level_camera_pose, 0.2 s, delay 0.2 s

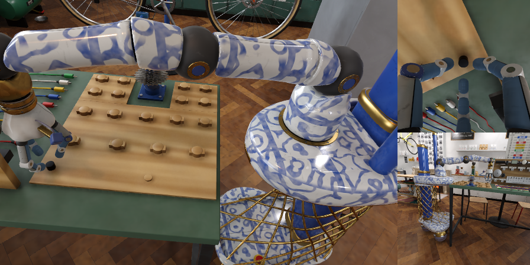R -308 495 388, 0 100 -1, -89 -1 -45, 35, tips 0 -26 145, 21 12 145, -22 13 145. Base. Camera 1401, 5 71 70, 100 -8 0
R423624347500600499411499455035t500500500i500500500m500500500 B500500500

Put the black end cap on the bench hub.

R423629347499600499411499455040t500498502i503502502m499502502
